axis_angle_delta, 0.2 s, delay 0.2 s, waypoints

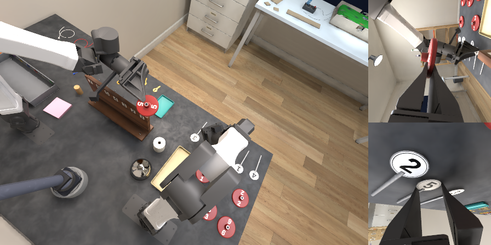R 428 -337 14, 29 44 -85, -84 54 -1, 39. L 322 -71 236, -5 -100 -5, 30 4 -95, 8. Camera 109 -286 695, 44 12 -89, 54 -82 15

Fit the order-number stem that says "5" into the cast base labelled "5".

right position: 0.0 0.0 0.0; rotation: -0.79 -0.51 -0.35 0.6; gripper: 2.9
left position: 0.0 0.0 0.0; rotation: 0.86 0.50 -0.06 1.0; gripper: 0.0
